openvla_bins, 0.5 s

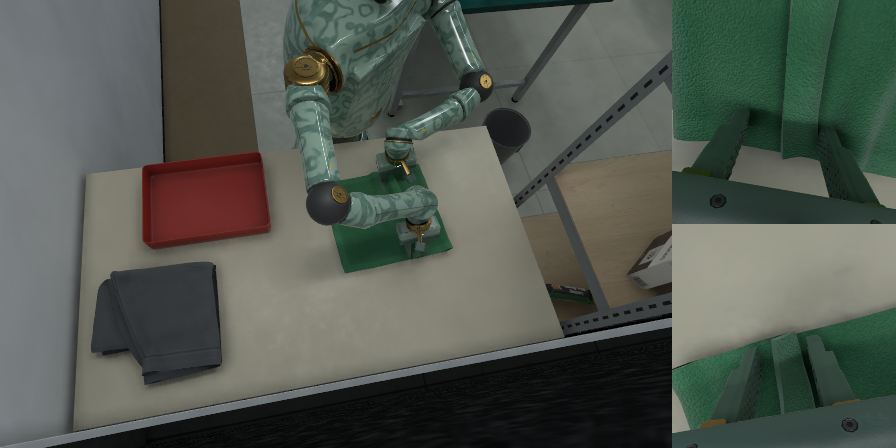R 236 79 1184, 12 64 76, -98 19 -1, 38. L 182 -152 1276, 7 35 93, -98 20 0, 58. Base. Camera 1136, 6 -37 -93

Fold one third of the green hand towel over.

124 128 127 128 128 128 75 124 128 127 128 128 128 116 128 128 128
